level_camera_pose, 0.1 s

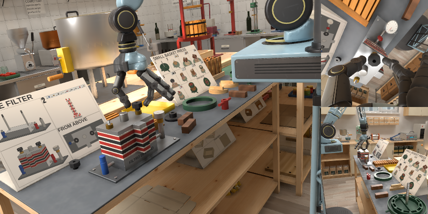R -122 277 975, 0 100 0, 99 0 -15, 44, tips 0 -35 176, 30 125 157, 0 33 178, -30 125 157. Base. Camera 472, -4 30 95, 99 13 0
R469569494500600500599500485044t500500500i500500500m500500500r500500500 B500500500

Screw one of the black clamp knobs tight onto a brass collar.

R469569494500600500600500499044r500499500
